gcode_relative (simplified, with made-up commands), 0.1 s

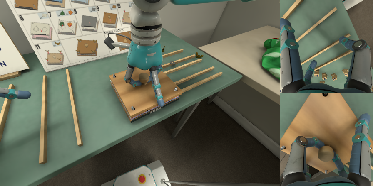R 365 -118 842, 0 0 -100, 14 -99 0, 14, tips 0 -15 111, 86 0 117, 0 13 112, -86 0 117. L 321 217 904, 0 0 -100, -96 -29 0, 76, tips 0 45 123, 90 0 114, 0 -44 123, -95 0 110. Base. Head -20 50. Camera 149 -26 1075, 60 -22 -77, -34 -94 0

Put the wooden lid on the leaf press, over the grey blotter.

T1 G91 G1 X0.0 Y0.0 Z0.0 A0.0 B0.0 C0.0 S0.2
T1 M100 (thumb) 0.0 -1.0 1.0
T1 M100 (index) -1.6 0.0 2.1
T1 M100 (middle) 0.0 3.7 1.6
T1 M100 (ring) 1.6 0.0 2.5
T2 G91 G1 X0.0 Y0.0 Z0.0 A0.0 B0.0 C0.0 S76.4
